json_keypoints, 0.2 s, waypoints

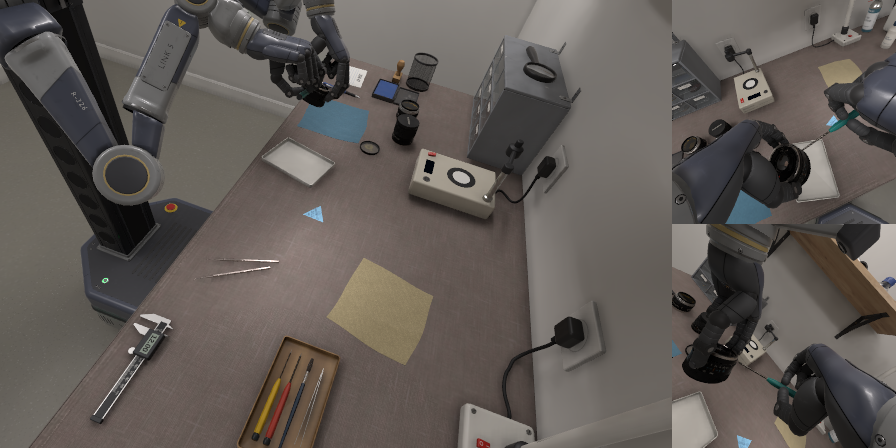R 495 5 223, 49 -1 -87, 83 31 46, 0, tips 17 36 107, 19 54 108, 7 46 63, -10 43 56, -22 42 51. L 476 109 186, -23 -35 -91, -97 1 24, 55, tips 16 -14 125, 24 -83 125, 6 -84 125, -10 -43 55, -22 -42 51. Camera 685 -605 596, -8 65 -75, 94 30 16
{"right": {"points": [436.1, 6.7, 327.9, 486.7, 1.9, 218.7, 503.3, 8.2, 228.0], "thumb": [17.2, 35.7, 106.8], "index": [18.9, 53.9, 107.8], "middle": [6.8, 45.5, 63.0], "ring": [-9.8, 42.8, 56.0], "little": [-22.2, 41.6, 51.1]}, "left": {"points": [503.8, 150.8, 295.0, 439.9, 108.9, 195.2, 512.4, 108.4, 177.0], "thumb": [16.0, -13.5, 124.5], "index": [24.1, -83.0, 125.4], "middle": [6.3, -83.7, 124.9], "ring": [-10.0, -43.3, 55.4], "little": [-21.9, -41.8, 50.7]}}

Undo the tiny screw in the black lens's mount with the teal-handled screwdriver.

{"right": {"points": [439.0, 8.4, 329.5, 485.3, 1.9, 218.5, 502.9, 7.9, 227.4], "thumb": [18.2, 43.6, 102.8], "index": [21.0, 45.9, 102.7], "middle": [6.8, 45.6, 63.0], "ring": [-9.9, 43.1, 56.5], "little": [-21.9, 41.6, 51.1]}, "left": {"points": [503.1, 150.4, 296.4, 446.2, 108.7, 194.8, 504.7, 108.0, 180.2], "thumb": [19.9, -55.5, 111.6], "index": [22.1, -61.5, 121.3], "middle": [5.9, -62.3, 119.1], "ring": [-10.2, -43.6, 55.2], "little": [-21.5, -41.8, 50.7]}}
